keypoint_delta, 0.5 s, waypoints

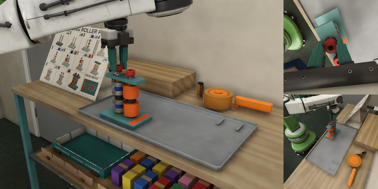R -79 243 875, 0 100 0, 80 0 60, 29. Camera 432, 0 37 93, 100 0 0

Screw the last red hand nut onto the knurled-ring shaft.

R500501500506501550495501449
